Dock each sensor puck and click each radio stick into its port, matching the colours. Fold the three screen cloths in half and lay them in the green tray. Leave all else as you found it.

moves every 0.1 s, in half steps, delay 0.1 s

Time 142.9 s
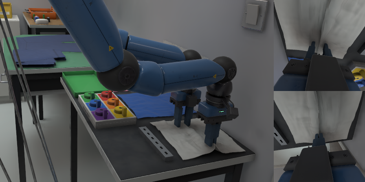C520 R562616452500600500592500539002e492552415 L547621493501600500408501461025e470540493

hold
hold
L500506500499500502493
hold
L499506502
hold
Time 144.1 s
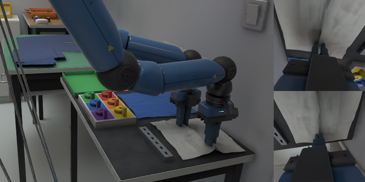C520 R562616452500600500592500539002e492552415 L547621493500600500408500461012e471540493

L499506502501500498497
hold
hold
hold
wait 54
L499500502
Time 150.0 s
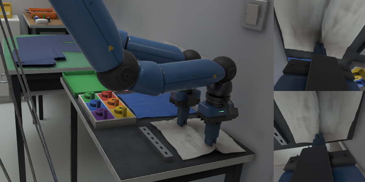C520 R562616452500600500592500539002e492552415 L547621493500600500408500461002e470540493

L497494501
L498488499
L500480500
L500478500
L500480500
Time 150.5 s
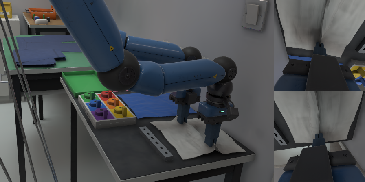C520 R562616452500600500592500539002e492552415 L547618493501600500408501461002e468542493

L498488499
hold
L500500500
hold
hold
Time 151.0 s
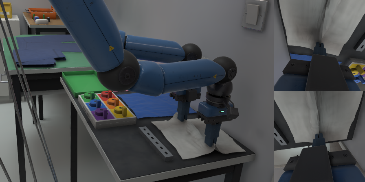C520 R562616452500600500592500539002e492552415 L547616493501600500408501461002e468543493

hold
R500486500 L498486499
R500472500 L498472499
R498460499 L498460499
R498452499 L496452498
R498450499 L496450498
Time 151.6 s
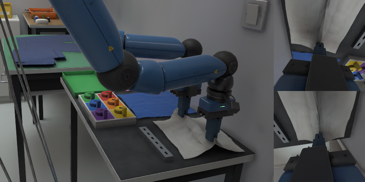C520 R562611452500600500592500539002e491552415 L547611493501600500408501461002e466544493

R498450499 L496450498
R498450499502500494500 L496452498504500495500
R500450500505500489500 L496452500507500490500
R498452499506500485500 L494450500506500485500
R496452498506500485500 L494450498506500485500
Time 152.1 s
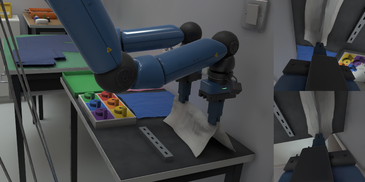C520 R562597452505600502592495539002e490553414 L546597492505600502408505461002e463546492

R496452498506500485500 L494454498505500487500
R498456499505500487500 L496458498505500487500
R498466499505500489500 L496466498505500489500
R498476499503500493500 L498476499503500493500
R500488500502500496500 L498486499
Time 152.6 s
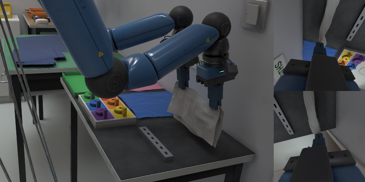C520 R561585452517598508590481539002e485555412 L544585492518598507410519461002e457550491

hold
hold
R500500500
hold
hold
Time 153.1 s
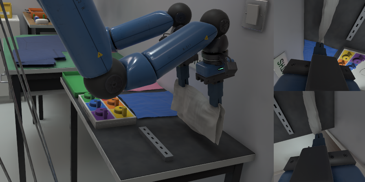C520 R561583452519598508590479538002e485556412 L544583492519598508410521462002e457550490

hold
hold
hold
hold
hold
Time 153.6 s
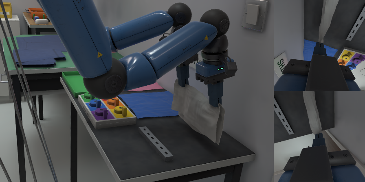C520 R561583452519598508590479538002e485556411 L544583492519598508410520462002e457550490

hold
hold
hold
hold
hold
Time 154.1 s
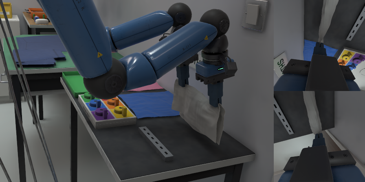C520 R561583452519598508590479538002e485556411 L544583492519598508410521462002e457550490

hold
hold
hold
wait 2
B499503500
B497509500
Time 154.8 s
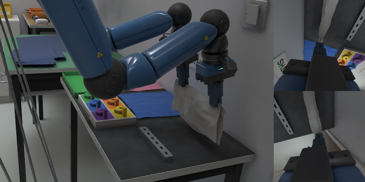C520 R561583452519598508590479538002e485556411 L544583492519598508410520462002e457550490

L499500502 B494518500
B492527501
B489535501
B487541501
B485546501
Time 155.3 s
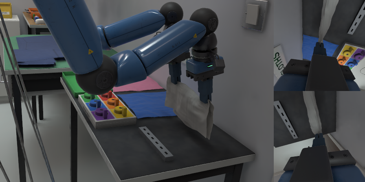C520 R554584460519598509590479539002e477556420 L537584501519598508410520461002e449550499

B485550502
B484552501
B483552501
B483552501
B484551502
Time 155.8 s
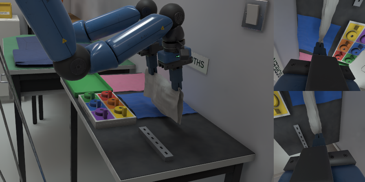C520 R535583483519598508590479539002e459556443 L518584523519598508410520461002e430550521

B485548501
B487543501
B488537501
B490530501
B493522501
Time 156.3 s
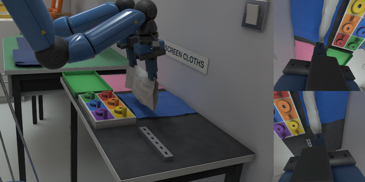C520 R517583504519598508590479539002e441556463 L500583545519598508410521460002e413550542

B496514501
B498506500
L503500497
hold
hold
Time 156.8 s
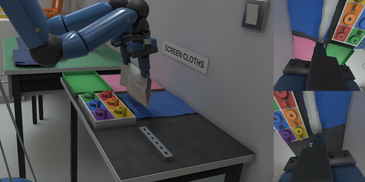C520 R513583510519598508590479540002e437556469 L495583550519598508411521460002e408550547

hold
hold
hold
hold
hold
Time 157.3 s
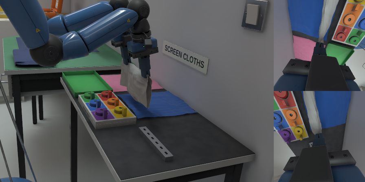C520 R513583510519598508589479540002e437556468 L495583550519598508411521460002e408550547

hold
hold
hold
hold
hold
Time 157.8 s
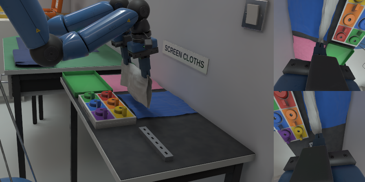C520 R513583510519598508590479540002e437556468 L495583550519598508410521460002e408550547

hold
R496500509 L496500509
R490500518 L492498518
R486498527 L486498527
R485498535 L482500536
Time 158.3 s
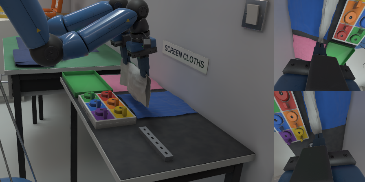C520 R512584512519598508590479539002e436555469 L494583552519598508410521460002e407551548

R481498544501500498500 L480500546
R476500550 L478498551501500498500
R472500558 L472500558
R469498565 L469500565
R467498571 L469500571501500498500
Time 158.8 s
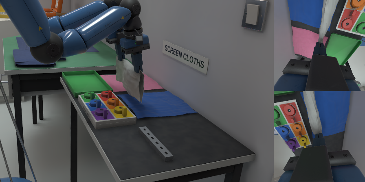C520 R505583526520598509589479539002e435555474 L488583566520598508411521461002e402554552

R466500572501502498500 L468500573
R466500572 L466500572503500499500
R467498571503500499500 L466500572
R467498571 L467498571
R468498569501500498500 L470498570501502498500
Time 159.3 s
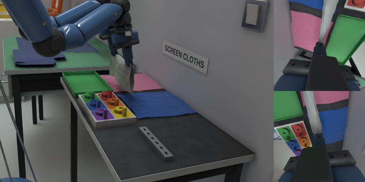C520 R496583546521597509589478539002e434552483 L479583586521597509411523461002e396556559

R471498566 L471500566
R474500560 L474500560
R475500552 L474498554
R477498547503500499500 L477498549
R480498541 L482500542503500499500
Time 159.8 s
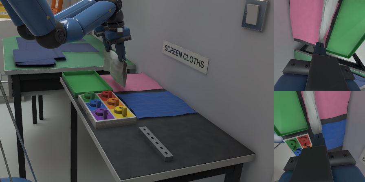C520 R489583562521597509589477538002e433548493 L471583603522597509411523462002e392557564

R482498536 L484500537
R486500531 L485500530
R489500526 L489498526
R492498518 L491498520
R493498512 L494498515
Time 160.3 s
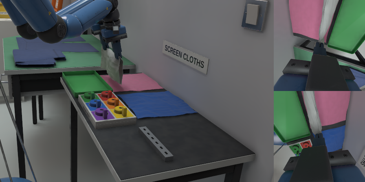C520 R485583571522597510589476538002e432544498 L467583612522597510411524462002e391557567

R495500507 L497500507
R499500502501500498500
hold
hold
hold
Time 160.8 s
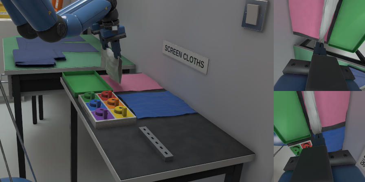C520 R484583573522597510589476538002e432544499 L467583613522597510411524462002e391556568

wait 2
R498500499 L498500499
R495506498 L495506498501500498500
R491514496501500498500 L491514496
R485522494502500496500 L485520495502500496500
R480526491502500495500 L479524493502500495500
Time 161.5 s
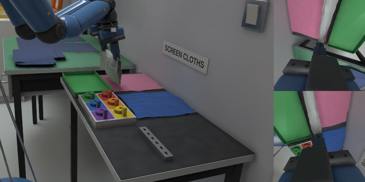C520 R483585572523597510589475538002e431545498 L465586613523597510411525462002e389557567

R474524489 L474524491502500495500
R471522487500500496500 L471522487502500496500
R469520486500500496500 L471518487502500496500
R469516486502502496500 L469516486
R467514486502500496500 L466516487502500496500
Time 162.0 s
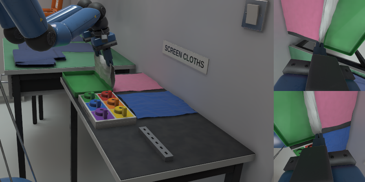C520 R475592569527596511588471537002e425550493 L458592610527596512412530463002e380561562

R467516486502500496500 L466516487
R469516486 L467516486501500498500
R469516486501500498500 L469516486501500498500
R469518486502500496500 L469518486502500496500
R469518486 L469518486
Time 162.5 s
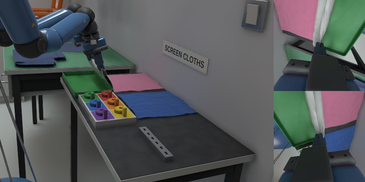C520 R466596565529595513587468537002e419555486 L449596606529595513413532463002e370563555

R469520486501500498500 L469520486501500498500
R471522487501500498500 L471520487502500496500
R471524487 L471522487
R473524488 L472526490
R474526489 L474528491
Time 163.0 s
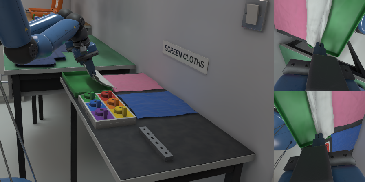C520 R458602562531594514587466536002e414558480 L441602602532594514414535463002e360564549

R474528489 L474528489
R476530490 L476530490
R476530490 L478530490
R480530491 L478530490
R482530492 L480530491
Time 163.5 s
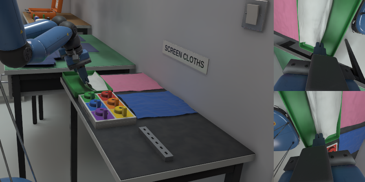C520 R451610559531594514587466536002e411560475 L434611600532594514414535463002e353564544

R484528493 L485526494
R487522494 L487522494
R491516496 L489516495
R493512495 L493512497
hold
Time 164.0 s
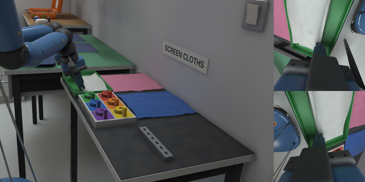C520 R448617558531594514587466537002e409561472 L431617598532594514414535463002e350563540

R498502499
hold
hold
R495500498498500505500 L492500499497500507500
R489500495495500511500 L486498496494500513500
R487498494494500515500 L486498496494500515500
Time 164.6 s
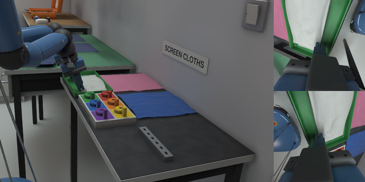C520 R447617557529595513587468537002e409561472 L430617598530595513413532463002e350563540

R490498493494500515500 L486498496494500513500
R495498498 L491498496496500509500
hold
L500500500
hold
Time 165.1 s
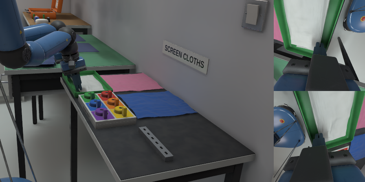C520 R445617556521597509590477538002e410561474 L427617597521597509410522462002e352564542

R500498500 L500498500
R500492500 L502490501
R501482498 L502482501
R503472499 L502472501
R503464499 L502464501
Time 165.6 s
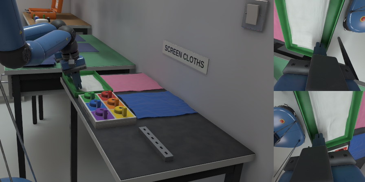C520 R445615556521597509590477538002e410561474 L427615597521597509410522462002e352564543

R502458501 L502458501
R502454501 L504454502
R502454501 L504454502
R500454500 L500454500
R498452499 L498452499
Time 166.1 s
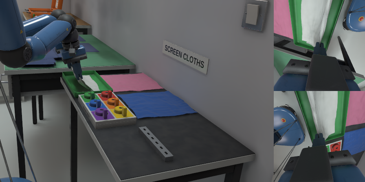C520 R445604556521597510590477538002e410560475 L428604597521597509410523462002e354564544

R496452498 L496452498
R495454498 L493454497501500498500
R491454496 L491454496
R489454495499500497500 L491454496
R489454495 L489454495
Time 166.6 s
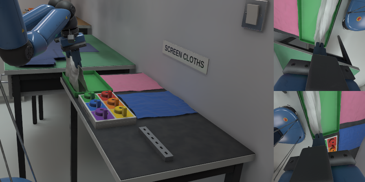C520 R444591556521597510590477538002e411560477 L427591597522597509411524462002e356564545

R484460493 L482460492500500500500
R476466490 L476468490501500498500
R471480487 L471480487
R469492486 L469490486
R473500488 L473498488
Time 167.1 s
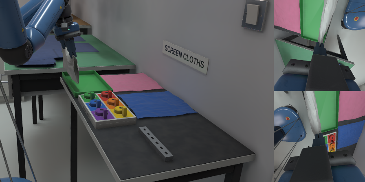C520 R439581553522597509589476538002e409559478 L421581594523597510411525462002e354564544

R477502488500500500500 L476502490
R482502492 L482504492
R487502494 L487502494
R493502497
L497500501
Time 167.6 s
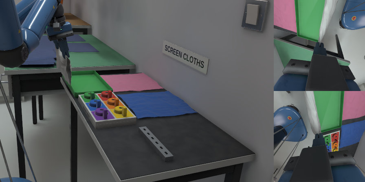C520 R433581551522597509589476538002e407560475 L415581592523597510411525462002e350563540

hold
hold
hold
hold
hold
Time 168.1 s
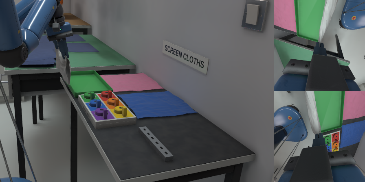C520 R432581551522597509589476538002e407561475 L415581592523597510411524462002e350563539

hold
L500500500
hold
hold
hold
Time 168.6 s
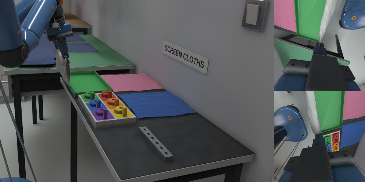C520 R432581551522597509589476538002e407560475 L415581592523597510411524462002e350563539

hold
hold
hold
R502508501 L500508500499500502500
R504518502499500502500 L504520502
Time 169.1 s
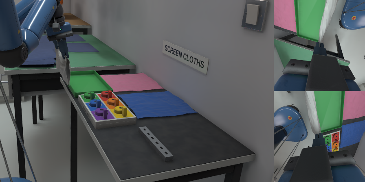C520 R432582551522597509589476538002e407560475 L415582592522597509411524462002e350563539

R508528501498500504500 L507528503498500504500
R514530504498500504500 L511530505498500504500
R518530508498500505500 L518528508498500505500
R524526510498500505500 L524526510498500505500
R529520513498500505500 L529520513498500505500
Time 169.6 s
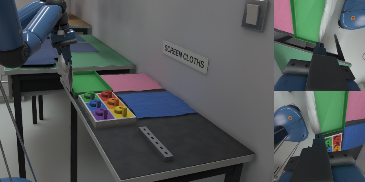C520 R436589552518598508590480538002e408560475 L418589593518598507410520462002e351563541

R531516514498500505500 L531516514499500506500
R531514514498500505500 L533512514499500506500
R532514512498500505500 L534512513497500507500
R532514512499500508500 L531514514497500507500
R532514512497500507500 L531516514497500507500
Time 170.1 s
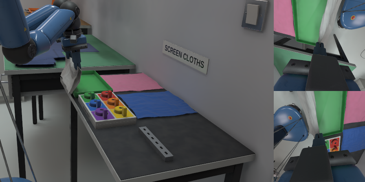C520 R444594556512599505591487539002e412559480 L427594597512599505409513461002e359564548

R531516514497500507500 L529516513497500507500
R529518513497500507500 L529518513497500507500
R529518513497500507500 L529518513497500507500
R529520513497500507500 L529518513497500507500
R530520511497500507500 L527520512497500507500
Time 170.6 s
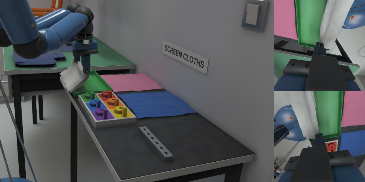C520 R453599560505600502592495539002e418555486 L436599600505600502408505461002e369563555

R527520512497500507500 L527522512497500507500
R526522509497500507500 L526522511498500505500
R526524511497500507500 L526524511498500505500
R524526510497500507500 L526524511497500507500
R524526510497500507500 L524526510497500507500
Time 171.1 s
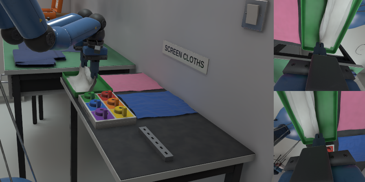C520 R460606563497600499592503539002e424551492 L443606604498600499408497461002e378562560

R525526509498500505500 L525526509497500507500
R525526509499500506500 L525526509499500508500
R522526510499500508500 L522526510499500506500
R522524510497500507500 L520526509498500505500
R518522508 L518522508498500505500
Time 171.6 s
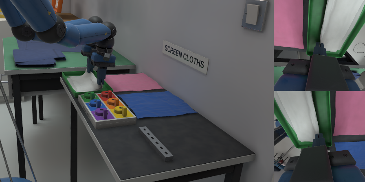C520 R467613565490599496592510539002e431544499 L450613606491599496408490461002e387558565

R515520506498500504500 L516518507498500504500
R511514505498500504500 L511514505
R508508501 L507508503499500502500
L504504502
hold
